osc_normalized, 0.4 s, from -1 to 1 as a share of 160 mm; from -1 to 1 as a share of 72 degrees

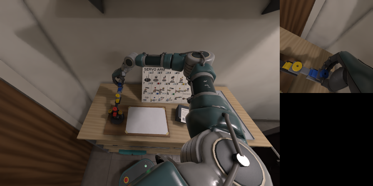R 621 -150 210, -1 0 -100, 69 72 -1, 18, tips 15 30 124, 25 63 126, 7 64 126, -10 40 58, -21 40 53. Base. Head -29 50. Camera 121 -41 689, 56 -31 -77, -49 -87 0

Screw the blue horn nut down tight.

[-0.003, 0.007, -0.001, -0.004, -0.003, -0.427, 0.93, 0.000, 0.000, 0.000, 0.000, 0.000, 0.000, 0.000, 0.000, 0.000, 0.000, 0.000, 0.000, 0.000, 0.000, 0.000, 0.000, 0.000, 0.000, 0.000, 0.000]
